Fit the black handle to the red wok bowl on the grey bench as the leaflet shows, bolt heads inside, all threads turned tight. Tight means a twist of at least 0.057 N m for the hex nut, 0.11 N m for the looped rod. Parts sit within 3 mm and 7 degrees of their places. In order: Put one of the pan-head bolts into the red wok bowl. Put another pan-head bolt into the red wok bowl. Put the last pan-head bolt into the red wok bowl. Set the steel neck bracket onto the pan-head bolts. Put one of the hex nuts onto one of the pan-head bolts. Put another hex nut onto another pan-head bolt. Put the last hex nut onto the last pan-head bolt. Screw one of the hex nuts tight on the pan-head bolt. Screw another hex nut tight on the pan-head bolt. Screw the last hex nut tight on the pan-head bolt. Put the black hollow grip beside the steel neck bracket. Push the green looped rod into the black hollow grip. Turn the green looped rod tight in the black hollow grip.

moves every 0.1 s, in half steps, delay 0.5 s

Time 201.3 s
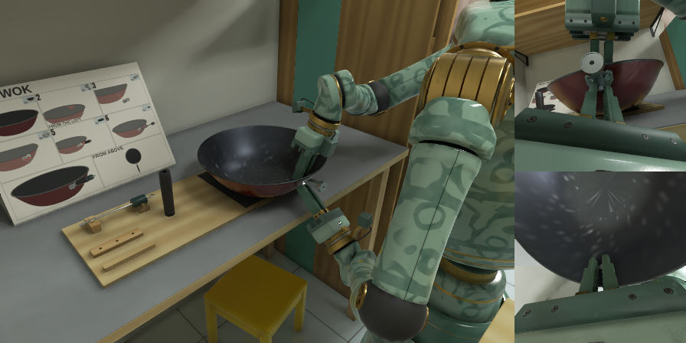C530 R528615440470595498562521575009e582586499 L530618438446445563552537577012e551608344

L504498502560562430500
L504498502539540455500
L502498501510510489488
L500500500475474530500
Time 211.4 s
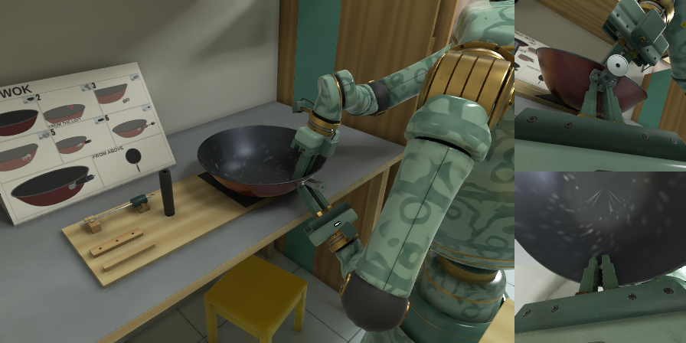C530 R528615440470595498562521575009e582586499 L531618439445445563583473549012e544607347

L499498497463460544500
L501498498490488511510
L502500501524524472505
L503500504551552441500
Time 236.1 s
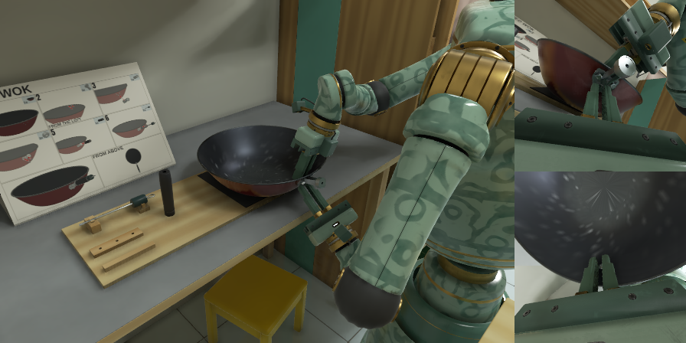C530 R528615440470595498563521575009e582586499 L531617439445444563583470546008e543607348

hold
hold
L500500500504504497500
L502498501505506494510
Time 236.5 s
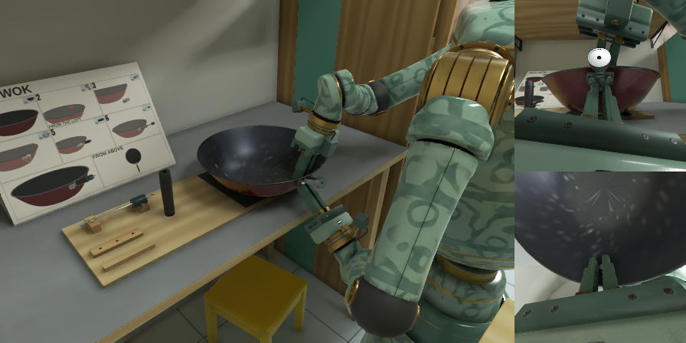C530 R528615440470595498563521575009e582586499 L530617439445445563559529576008e549608344

L500498500505504496504
hold
hold
L503500499
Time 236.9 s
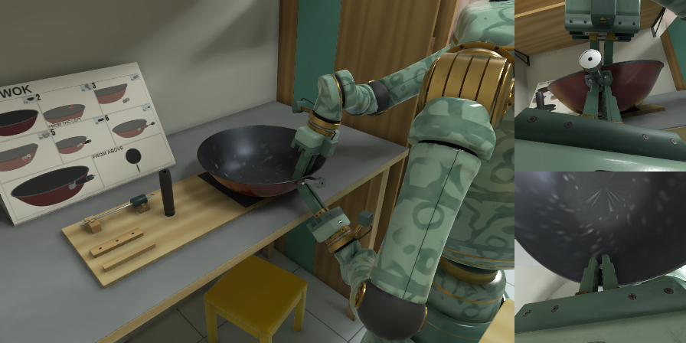C530 R528615440470595498563521575009e582586499 L530617439445445563552536577008e550608344

hold
hold
hold
hold
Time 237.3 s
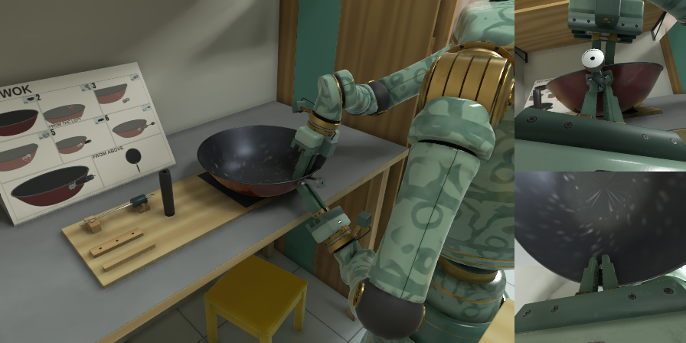C530 R528615440470595498563521575009e582586499 L530617439445444563555533577012e550608344

L501498503524524472500
L503500504548550444500
L503500504557558435500e461490518
L504498502552554439500
L502498501533534463500
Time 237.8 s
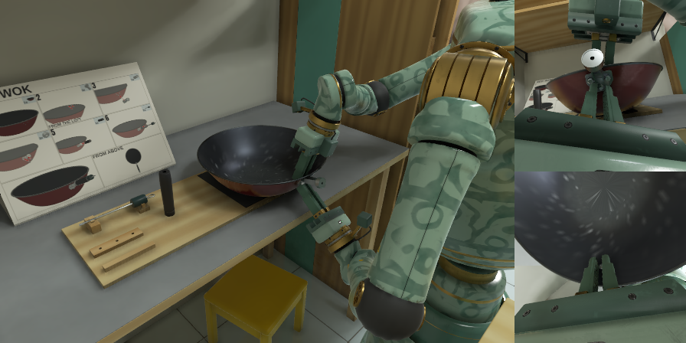C530 R528615440470595498563521575009e582586499 L530617439445444563555533577012e550608344

L502498501512512486488
hold
hold
L500500500499500502500
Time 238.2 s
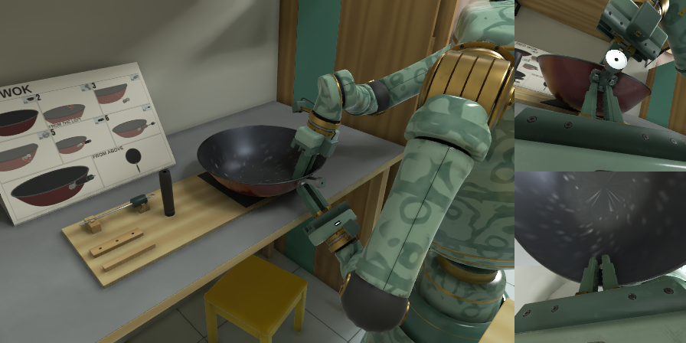C530 R528615440470595498563521575009e582586499 L530617439445445563581483556012e545607347

L500500500496496507500
L498500499475474530500
L499500497451450555500
L497498496440438568500e530506482
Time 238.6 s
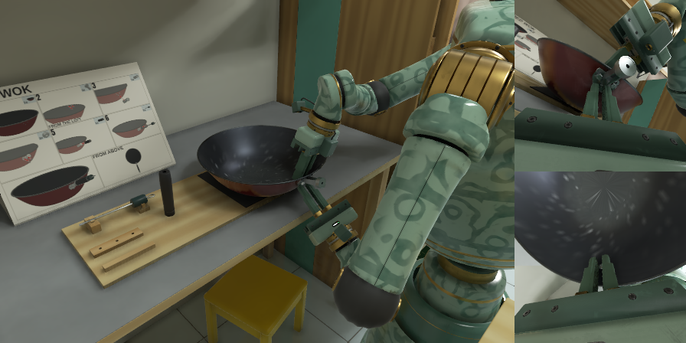C530 R528615440470595498563521575009e582586499 L531617439445445563583468545008e543606348

L497498496443442565500
L499500497464464542500
hold
hold
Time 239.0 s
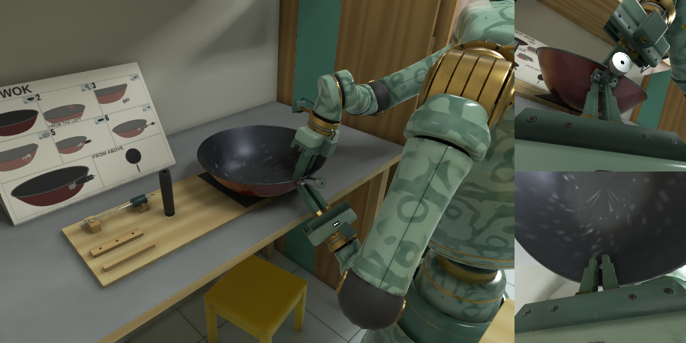C530 R528615440470595498563521575009e582586499 L530617439445444563580487558008e544607347

hold
L501500498502502496500
L500500500505506494510
L500500500505504494505
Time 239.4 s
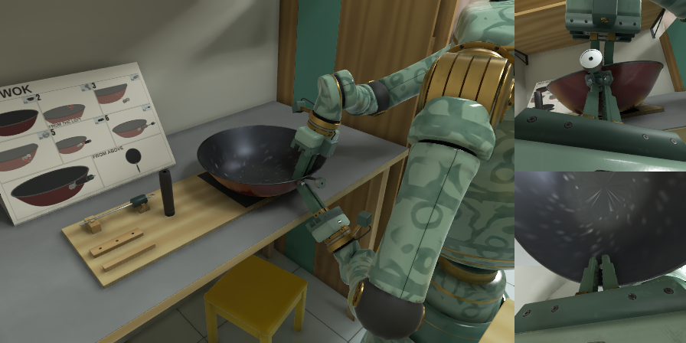C530 R528615440470595498563521575009e582586499 L530617439446445563552536577007e550608344

hold
L503498499500500500500
hold
hold
hold
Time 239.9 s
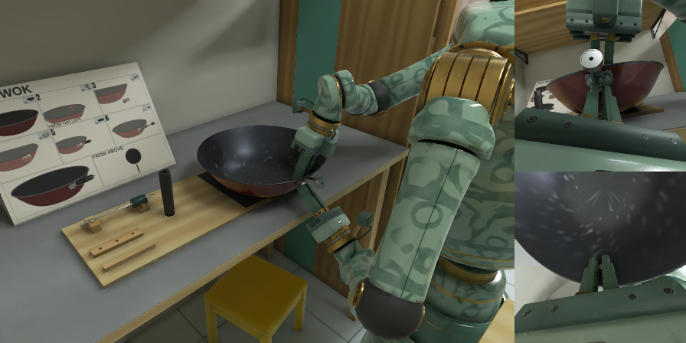C530 R528615440470595498563521575009e582586499 L530617439446445563554534577018e550608344

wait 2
L502500501524524472500
L503500504547548445500
L504498505556558437500e464492517
L504498502554554440500
L502498501534534461500
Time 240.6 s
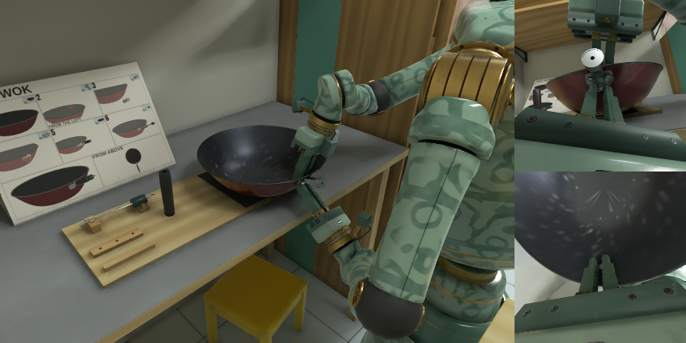C530 R528615440470595498563521575009e582586499 L530617439445445563555533577012e550608344

L502498501512514486488
L502498501
hold
hold
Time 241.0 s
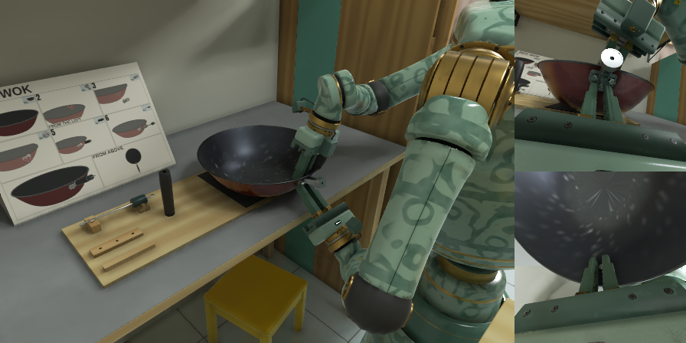C530 R528615440470595498563521575009e582586499 L530618439445445563579491561012e545607346

L500500500495494504500
L499500497475474530500
L497500496452452556500e523506487
L497500496441438569500
